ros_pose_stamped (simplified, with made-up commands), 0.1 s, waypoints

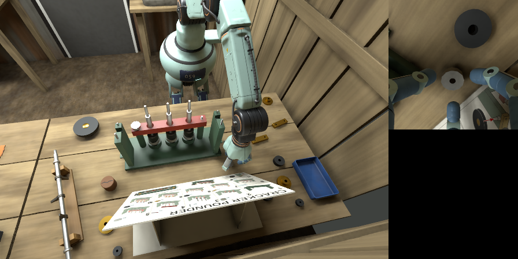R 602 49 38, 0 1 -100, 98 19 0, 47, tips 0 -32 147, 28 16 147, -27 16 147. Base. Camera 872 -172 685, -55 13 -82, 18 98 4
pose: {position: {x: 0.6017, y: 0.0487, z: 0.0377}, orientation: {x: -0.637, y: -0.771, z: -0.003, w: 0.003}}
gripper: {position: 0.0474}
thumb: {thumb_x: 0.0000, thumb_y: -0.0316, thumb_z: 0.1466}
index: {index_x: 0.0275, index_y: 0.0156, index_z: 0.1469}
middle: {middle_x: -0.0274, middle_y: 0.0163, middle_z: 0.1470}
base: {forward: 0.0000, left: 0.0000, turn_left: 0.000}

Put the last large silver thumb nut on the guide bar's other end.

pose: {position: {x: 0.6011, y: 0.0479, z: 0.0217}, orientation: {x: -0.636, y: -0.771, z: -0.002, w: 0.003}}
gripper: {position: 0.0370}
thumb: {thumb_x: 0.0000, thumb_y: -0.0266, thumb_z: 0.1466}
index: {index_x: 0.0235, index_y: 0.0132, index_z: 0.1468}
middle: {middle_x: -0.0234, middle_y: 0.0138, middle_z: 0.1470}
base: {forward: 0.0000, left: -0.0005, turn_left: -0.001}
